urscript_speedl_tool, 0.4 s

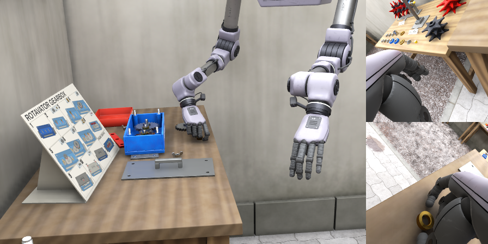R 35 552 1563, 0 100 0, 37 0 -93, 26, tips 15 18 108, 23 74 109, 5 44 73, -11 40 64, -27 38 58. L 300 452 1036, 0 100 0, 55 0 83, 96, tips 15 12 123, 26 -105 124, 5 -106 125, -16 -106 122, -40 -102 103. Base. Camera 1369, -2 29 96, 100 5 0

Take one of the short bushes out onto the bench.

speedl(in_tool([-0.028, -0.008, -0.065, 0.00, 0.00, -0.01]), a=5) # right
rq_move(203) # right
set_thumb([0.000, 0.013, -0.003]) # right
set_index([0.000, -0.014, -0.003]) # right
set_middle([0.000, 0.000, -0.007]) # right
set_ring([0.000, 0.000, -0.007]) # right
set_little([0.001, 0.000, -0.005]) # right
speedl(in_tool([0.000, 0.000, 0.000, 0.00, 0.00, 0.00]), a=5) # left
rq_move(0) # left
set_thumb([0.000, 0.000, 0.000]) # left
set_index([0.000, 0.000, 0.000]) # left
set_middle([0.000, 0.000, 0.000]) # left
set_ring([0.000, 0.000, 0.000]) # left
set_little([0.000, 0.000, 0.000]) # left
set_base([0.000, 0.000, 0.000])
